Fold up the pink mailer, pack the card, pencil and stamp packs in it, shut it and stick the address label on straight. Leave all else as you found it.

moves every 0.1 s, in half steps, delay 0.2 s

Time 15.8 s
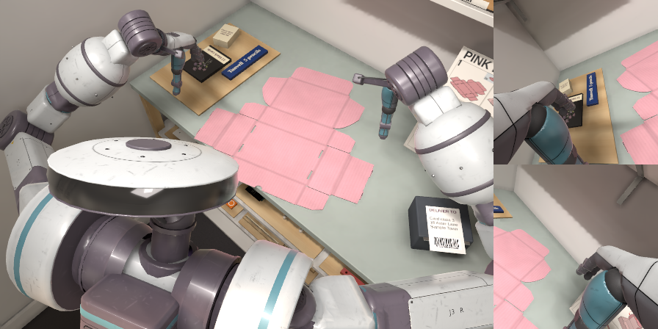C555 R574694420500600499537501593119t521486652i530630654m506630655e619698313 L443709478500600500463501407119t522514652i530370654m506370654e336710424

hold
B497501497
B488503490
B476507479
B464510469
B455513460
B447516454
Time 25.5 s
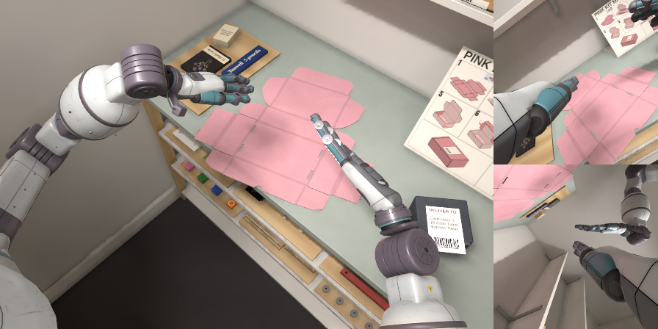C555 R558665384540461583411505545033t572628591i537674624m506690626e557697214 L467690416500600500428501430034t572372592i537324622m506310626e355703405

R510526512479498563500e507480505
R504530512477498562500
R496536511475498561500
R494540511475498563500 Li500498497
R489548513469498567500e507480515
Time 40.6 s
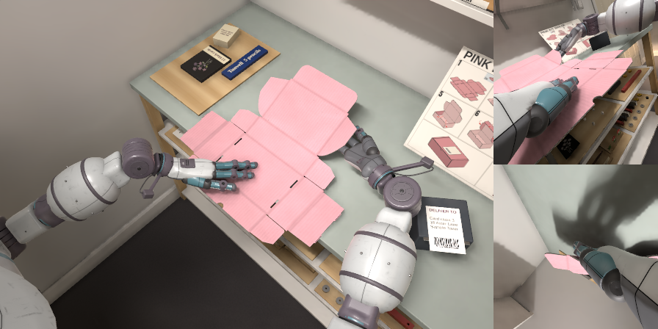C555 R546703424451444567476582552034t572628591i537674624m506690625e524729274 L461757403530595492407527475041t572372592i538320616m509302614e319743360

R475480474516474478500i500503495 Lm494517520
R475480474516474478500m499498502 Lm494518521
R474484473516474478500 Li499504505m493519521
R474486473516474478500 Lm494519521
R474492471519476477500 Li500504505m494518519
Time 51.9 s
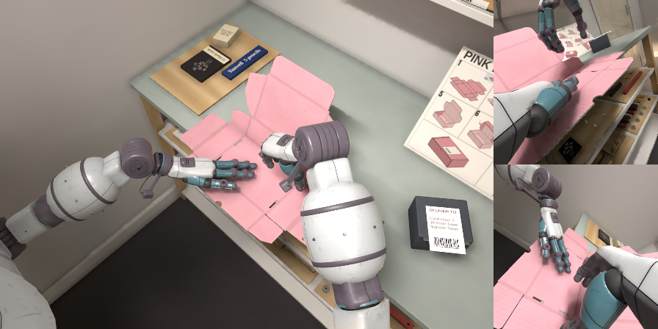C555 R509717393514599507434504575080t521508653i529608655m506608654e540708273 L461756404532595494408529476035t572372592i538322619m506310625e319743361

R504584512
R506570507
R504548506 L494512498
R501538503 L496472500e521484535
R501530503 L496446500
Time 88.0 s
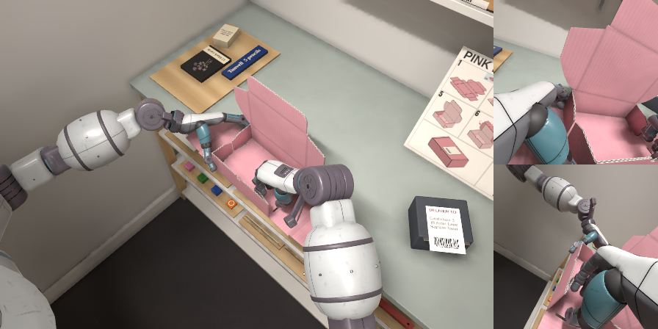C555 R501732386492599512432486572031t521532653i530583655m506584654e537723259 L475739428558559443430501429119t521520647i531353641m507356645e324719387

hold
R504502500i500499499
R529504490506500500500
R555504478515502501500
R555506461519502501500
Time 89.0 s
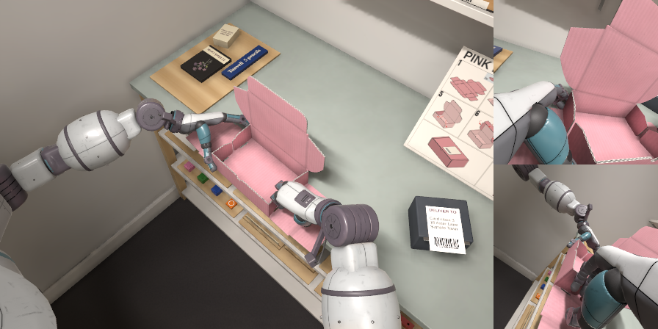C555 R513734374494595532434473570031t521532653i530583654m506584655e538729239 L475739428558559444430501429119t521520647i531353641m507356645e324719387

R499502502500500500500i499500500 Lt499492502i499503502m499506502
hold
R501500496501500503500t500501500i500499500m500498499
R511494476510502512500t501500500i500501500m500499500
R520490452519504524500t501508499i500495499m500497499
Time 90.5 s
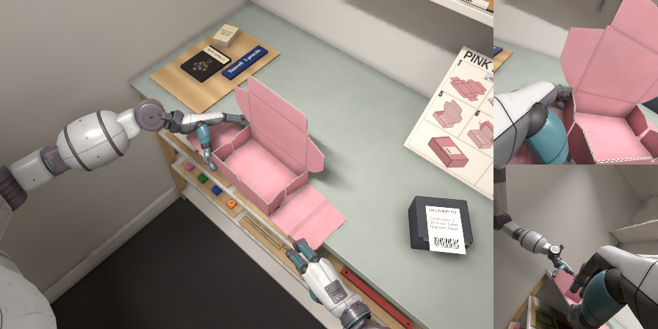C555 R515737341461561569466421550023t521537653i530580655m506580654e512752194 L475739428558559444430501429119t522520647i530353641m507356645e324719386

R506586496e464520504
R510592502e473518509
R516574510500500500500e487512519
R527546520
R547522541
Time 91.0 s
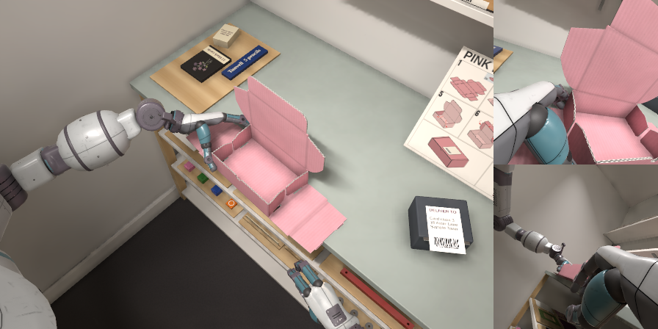C555 R516758338457555572471416546025t521535653i530581654m506580655e498760192 L475739428558559444430501429119t521520647i531353641m507356645e324719387

R558506557
R532478552
R495454537
R485442518e520490499
R488442509e524486492
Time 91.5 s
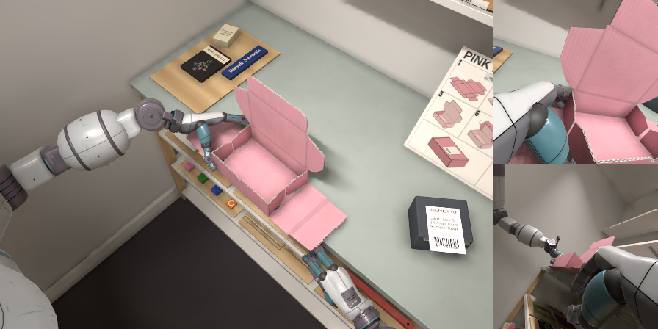C555 R526758349457554572471416546024t521535653i530581654m506580654e503760206 L475739428558559444430501429119t521520647i530353641m507356645e324719387

R497440501m500501500e524484492
R499434502m500502500e525484496
R496430505501498498500e529482502
R492432510499498497500 Lm498505502
R492436521499496497500
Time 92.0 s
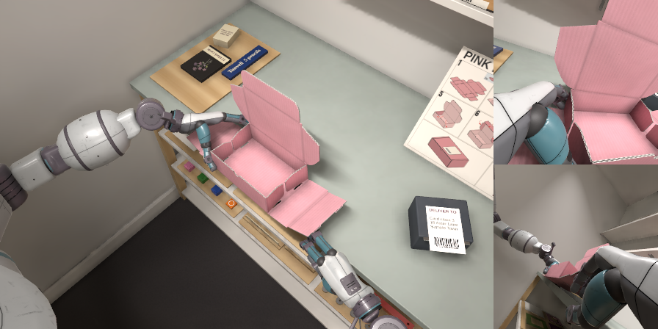C555 R524741351457555572470417546025t521535653i530581654m506581654e508757205 L475739428558558443430501429119t521520647i530352641m507356645e324719387

R494442528500496496500
R492448540500496496500 Lt500492502
R489456547500496496500
R484462554500496494500
R480464559500498494500
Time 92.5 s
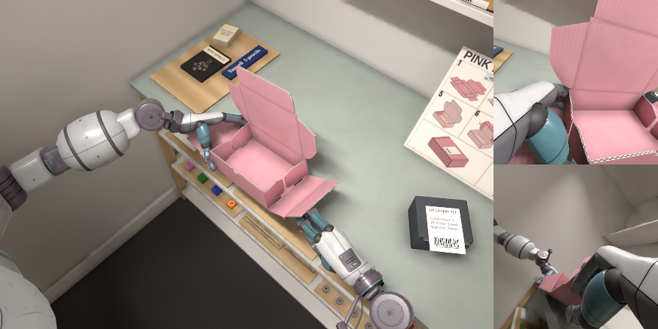C555 R521725359457557570465418546025t521535653i530581654m506581654e517752212 L475739428559558444430501428119t521519647i530352641m507357646e324719386

R479472563498498495500e524480558 Li501505503
R480480559498496495500e520480554
R486488538 Lt498492503
R495496513501500498500m501500501
hold
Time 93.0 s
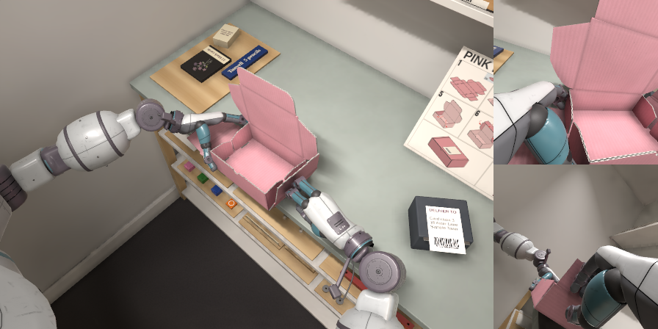C555 R516717374457560568460420545025t521535653i530581654m506581654e523747227 L475739428559558444430501428119t522519647i530352641m507357646e324719386

hold
R491502518497498497500t500498500i500502500m500503500 Li501506503m497505502
R481502535495498496500t500496500i500504500m499507500 Lt500491503
R475502546493496495500m499508500
R475500546494496493500m499508501
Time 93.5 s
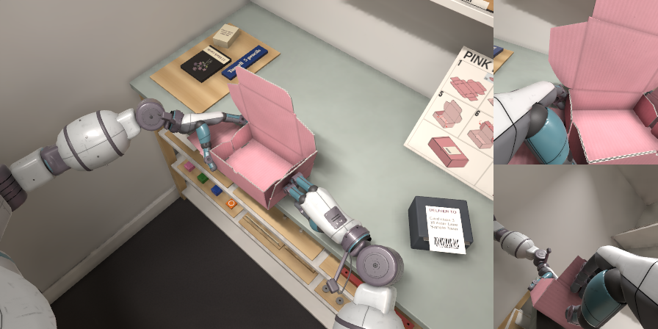C555 R515717376458561567458421546026t521534653i530582654m507580654e524746230 L475739428558558444430501429119t520519647i530352641m507357646e324719386

R475498544491498490500m500506501 Lm496504501
R475502544486498486500
R473512545480498480500i500506502m500506501
R470522547473500475500i501509503m500506502 Lt503490503i503511506m498502500
R471534545470500472500i501511503m499508503
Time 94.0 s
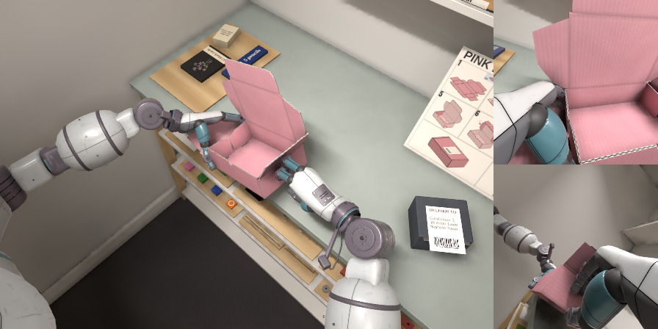C555 R510715385462569561451428550028t521531653i530578652m506583653e527741240 L474739429559558444431501428119t517518647i526350639m507357646e324719386

R474548542468500471500i501513504e537444545
R482560536466498470500i500516504m499511504
R485566535464498470500t500502500i500511504m500507503
R480562537462498471500t500503499i500507502m500505502
R472554541462498471500t501511498i500501501m500505502
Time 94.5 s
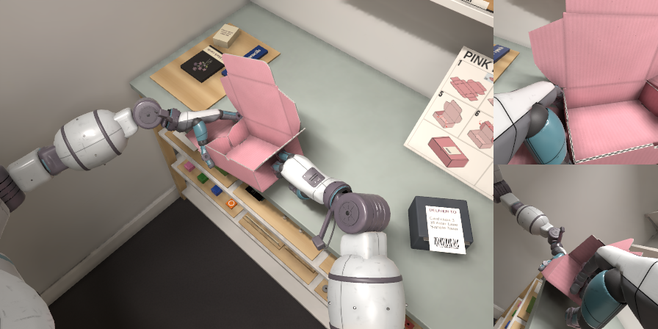C555 R511718389477584548440449561024t521531653i530576652m506576652e537729246 L473738431561557444432500427119t514517647i522348638m505355645e323719386

R470548542462498471500t500503500i500508503m500514505
R468548541462498471500t500500501i500514505m499520508
R500504506500500500500t499498501i501516505m499524509 L500506504500500500500
R499506504502500505500i501516504m499526508 L502506505
R497506509i501513503m500523506
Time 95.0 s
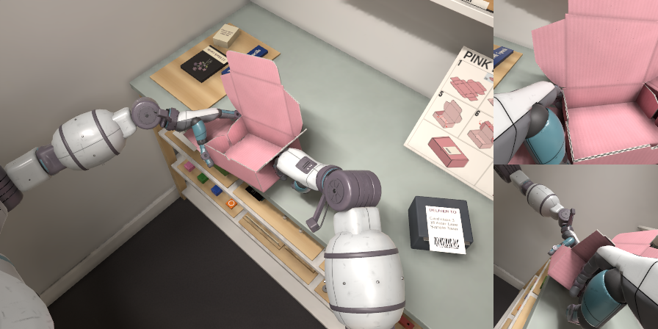C555 R512721391489593536435466568011t522536653i529571653m506565649e541720254 L472738432562557446434500425119t513517647i522347637m504354644e322718386

Ri500508501m500519504
R488506509494498493500i500508501m500519504
Ri500507501m500519504
hold
Rt500499500m499520504
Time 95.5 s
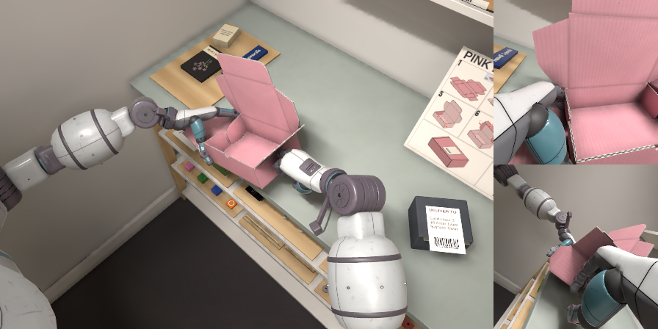C555 R513721391487592537436463568022t521536653i530581655m506577654e541722252 L471739434563557447435501424119t516518647i525349639m506357645e321718386

R492512505500498500500i500506501 L512502485
R495522502503498503500m499521504
R496528500505498504500 L513502483
R496530500504498506500 L513502483
R495530502504498506500i500504500 L513502483
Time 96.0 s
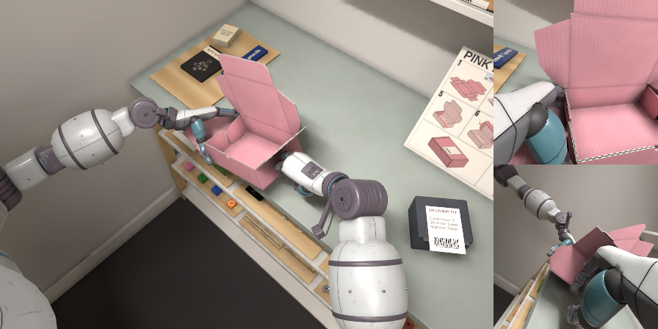C555 R514723390485591539437461567025t521536653i530583655m506580654e540723250 L471739434563557447435501424119t515517647i525349639m506357645e321718386

R495530502504498506500i500503500 L513504483
R495530502505498504500i500502500 L513504483
R495532502505498504500m500517503 L513504483
R495532502504498506500i500501500 L515504482
R495530502504498506500
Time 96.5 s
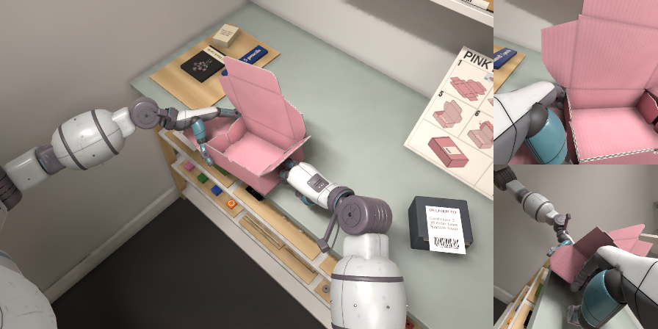C555 R515729389479587546440452564027t521536653i530584655m506582655e537729245 L472738433563557447435501424119t515517647i526349639m505357645e321718386

R492530504502498505500i500499500m500516503 L513504483
R492530504503498503500 L513504483
R502520490500494500500i500498500m500515503
R512502468493492495500i500498500
R511490453490492492500i500498500m500512503 L509504488
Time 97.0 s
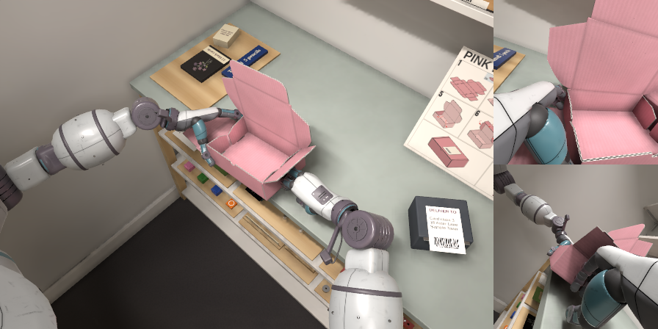C555 R516735388474582551443445561027t521535653i530583655m506583655e532736242 L473738433563558447435501424119t516518647i527350640m505357644e321718386

R502488443492494493500m500506501
R490488439494496493500m500499500e521484448 L501502498
R485488437493498495500m500495499 Lt501489503
R476486442495500496500m500492499
R468486448497500497500m501492498
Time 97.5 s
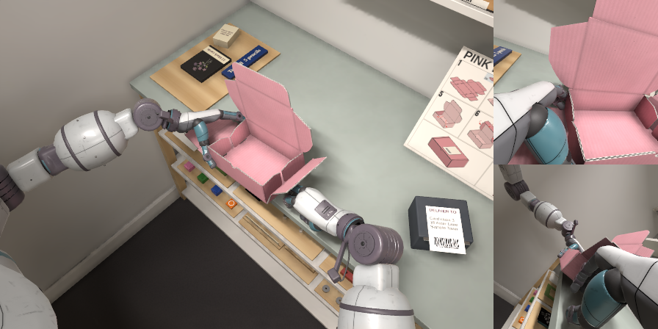C555 R517733373477586545438451561032t521535653i530581655m505594658e537733232 L473739431562558446433501425119t520519647i529351641m507358645e322719386

R462484454497498497500m501492498
R461480460496498499500m500494498
R471472474497500497500
R483460489500502494500
R490450503503504492500m500499500
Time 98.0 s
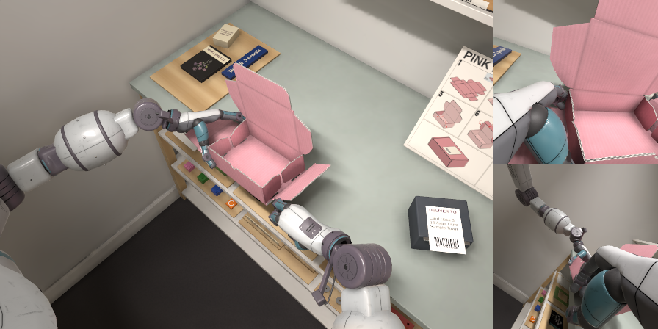C555 R508728360480588542436455563026t521535653i530581655m506582655e539731220 L473739431561558446433501426119t519518647i530351641m507358645e322719386

R495442509503504492500
R497448509503504492500
R499464508502502494500
R499480504 Lt501488504i499509504
hold
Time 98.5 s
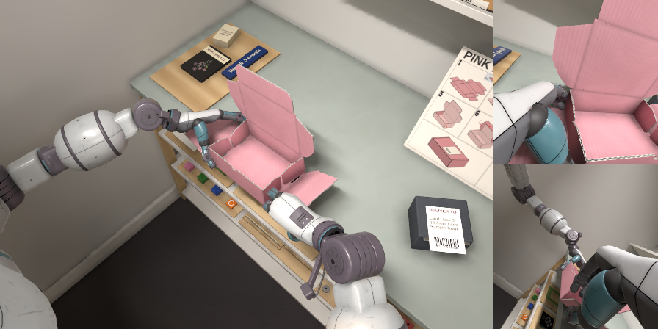C555 R506715361488589545435459564025t521535653i530581655m506581655e543726222 L473739431561558446433501426119t518518647i530352641m507358645e322719386

hold
hold
R499500502501502498500 L501500498500500504500
R503500503502502501500 L501500496502498505500
R523492513512502507500 L500500494504498506500
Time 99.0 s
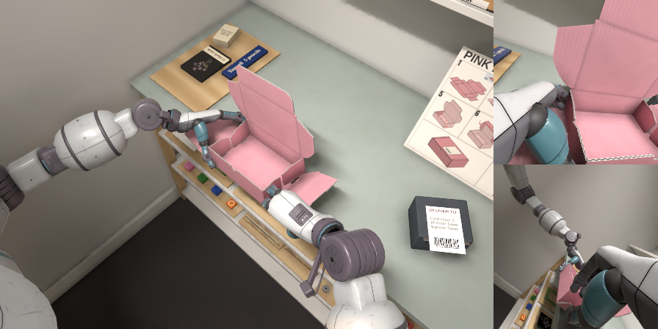C555 R506713362488588545435459564025t521535653i530581655m506581655e543725223 L473739431561558446433501426119t518518647i530351641m507358645e322719386

R540488523522504510500 L500500494504498506500
R546498538527508514500 L502500494506496507500
R543512552531508515500 L502500494506496507500
R539522561531508515500 L500500494504498508500
R540528566529508515500 L500500494504498506500
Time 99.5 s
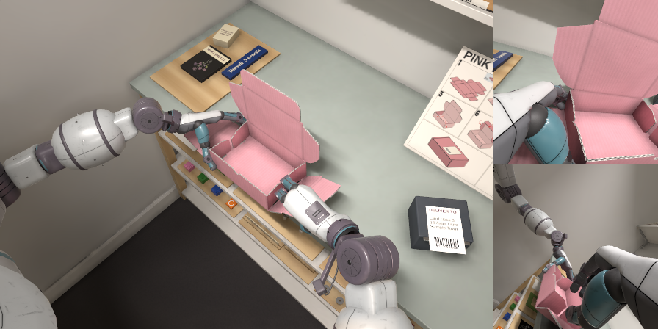C555 R514711369483579559442444559025t521535653i530581655m506581655e540730223 L474739430559564451435502424119t518518647i529351641m506358645e321716387

R546532572526508512500e454544549 L500502496504498506500
R550530572518506509500 L501502498
R546518553509504505500
R540506532
R539498523
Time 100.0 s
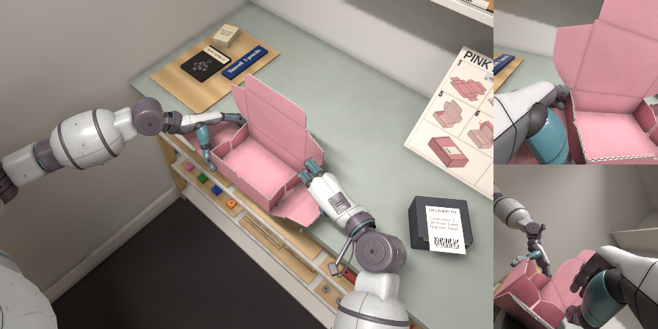C555 R526717388478562575453426547025t521535653i530581655m506581655e528742234 L474739429557569455436502423119t518518647i529351641m507358645e320713388

R540498523501502498500
R536504528
R532506535 Lt498488503i499509504m500501500
R526508539 L498502499500502500500
R518508539
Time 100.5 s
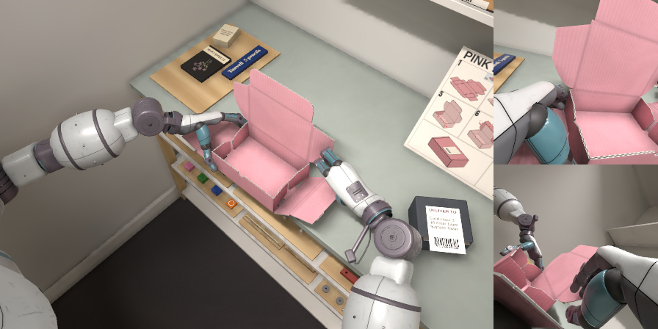C555 R536718395479561576453425547025t521535653i530581655m506581655e528740243 L474739429557569455437502422119t521518648i529351641m506358645e320713388

R508506524 Lt496489503i500509504m501501501
R503504510 L501502498
Lt502496501i501506502m499502501
Lt503497501
hold
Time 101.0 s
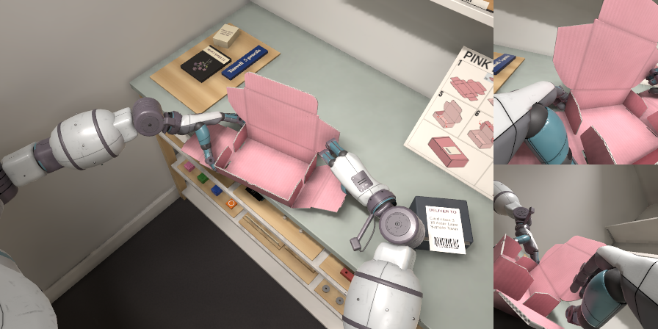C555 R540719401479561576453426547025t521535653i530581655m506581655e527738251 L474739429557569455437502422119t519511650i528356643m507358646e320713388

R497500497 Lt501494502i500505503m499502501
R487494476e504504472 Lt499493502i500505503
R475490452e504510448 Lm499503502
R458492446e498518442 Li500506503
R448496451e495520445 Lt500493502
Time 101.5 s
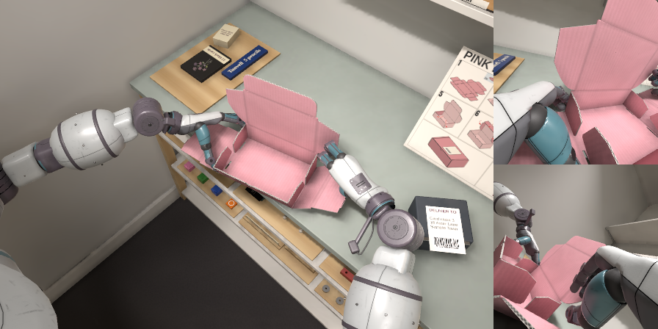C555 R538718398480562576453426547025t521535653i530581655m506581655e528738248 L474739429557569455437502423119t521512650i529358645m507359646e320713388

R453490449 Lm499503501
R466482441 Lt500492502i500507503
R488480429
R509484424
R525486420 Lt500491502
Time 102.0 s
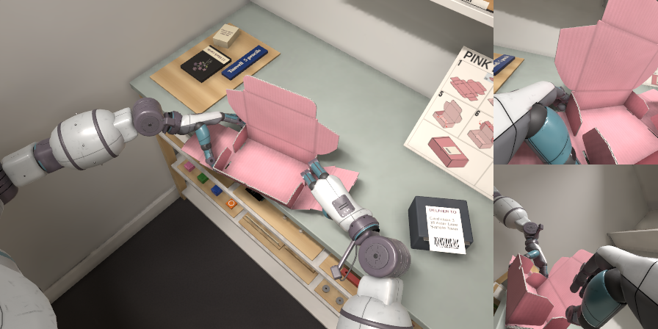C555 R527715382480562576453426548025t521535653i530581655m506581655e528742232 L474739429557569455436502423119t520512651i529359645m507360647e320713388

R533486421 Lm499503502
R532490437e509490448
R522494459e507490464
R511500481 Li500508503
Lt500491502
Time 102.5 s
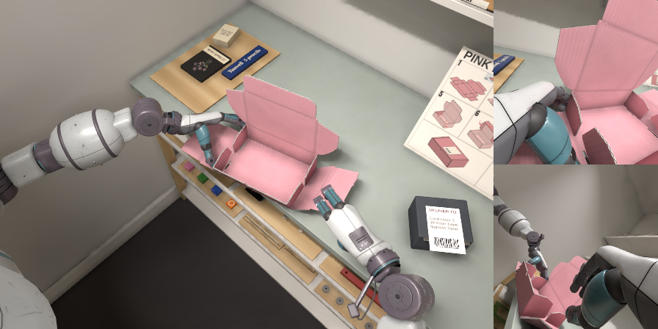C555 R533711363480561576453426547025t521535653i530581655m506581655e529741214 L474739429557569455437502423119t520511651i529358645m507360648e320713388

R502500501
Li499508503m499503501
hold
Lt501490502
R495496519493496495500 L502502501
R486488550484492486500 L502500505
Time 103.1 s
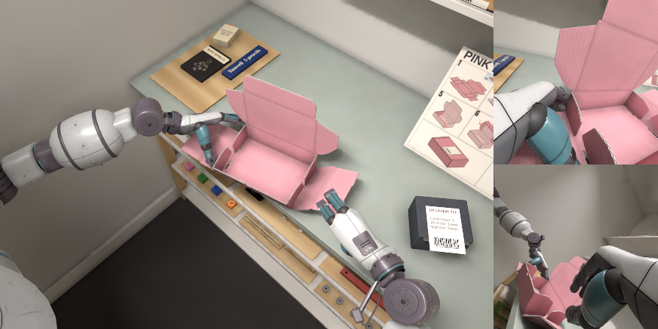C555 R534711361479561576453426547025t521535653i530581655m506581655e530741212 L474739429557569455437503423119t520511651i529359645m507361648e320713388

R480484572476490478500 L502500507
R477482579473490475500
R476484576473490475500 Lm499501500
R471488573474488478500 L499500502
R462496567474488478500
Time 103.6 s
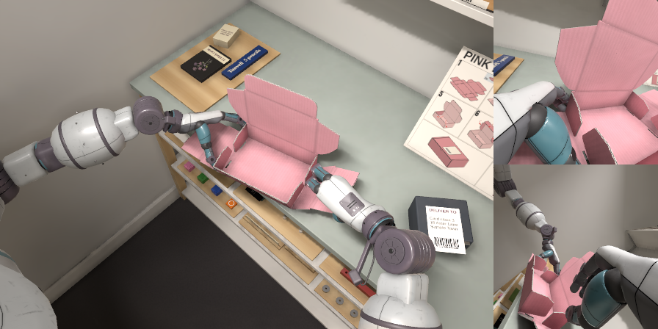C555 R530708376485577562438444555025t521535653i530581655m506581655e540729228 L474739429557569455436502423119t520512651i529359646m507362649e321713389

R454506562473490475500
R445512557473490475500
R442518553475488476500
R441522551474488478500e495448588
R442524549474490478500
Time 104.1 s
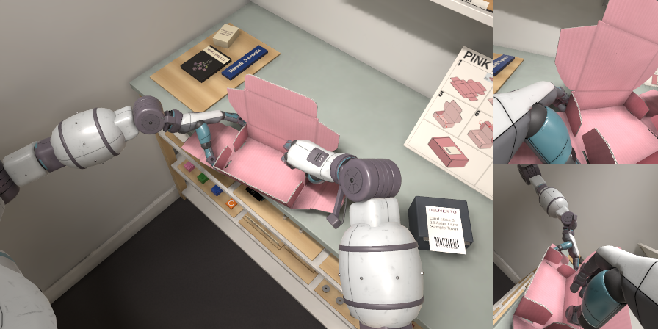C555 R518710392498592540422473557025t521535653i530581655m506581655e545713254 L474739429557569455436502423119t520512651i529359646m507362648e321713389

R449532545478492479500
R459544536483492483500
R476566525488496487500
R491584518495498492500
R497584509498500495500
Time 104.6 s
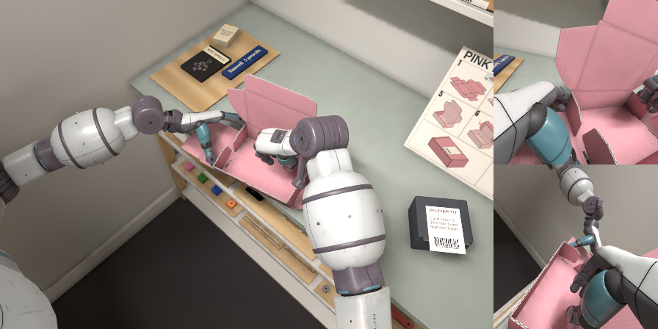C555 R506721403513597521415500553025t521535653i530581655m506581655e541703276 L474739430557569455436502423119t520512651i529359646m507362648e321714389

R500564506499500497500
R499542504499500497500
R499526502
R500522500 Lt500494501i500504502m499500500
R500522500 L500500496t499500500i500500501m500501500
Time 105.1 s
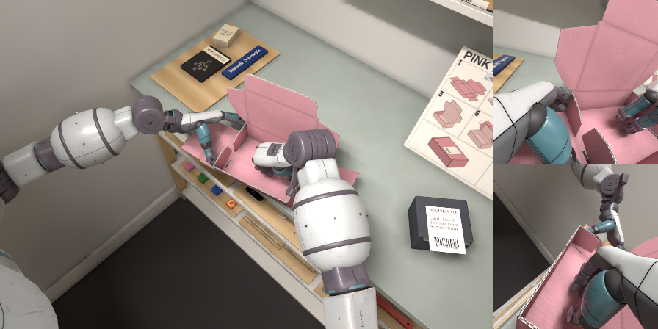C555 R505738405517597518415505552025t521535653i530581655m506581655e536709278 L474739430557569455436502423119t520511651i529359646m507362648e321714389

R503524499e500502496 L498498493t500501500i500500499m500499500
L496498492t500502499i501500499m500499499
Ri501504501 L498500493t500503499i501500499
L499502491t500503499m500499499
Ri501504501 L500502489t500506497i501498497m501496496
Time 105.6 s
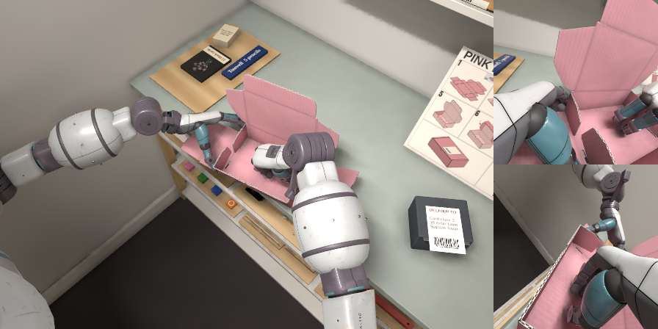C555 R504739405516597520415504552023t521535653i529578654m506581655e536709277 L473738428557569455437501423119t520512650i529355643m507360647e320713388

Ri501505502 L499504487t505516493i501493493m500490492
L503506486499500497500t502520491i502488488m500485488
Ri500506502 L509506486498496495500t499517489i502487487m500486488
Ri500506502 L513506488496492492500t497510491i502489489m500492494
Ri500507502 L514504490495490490500t500504495m500500501
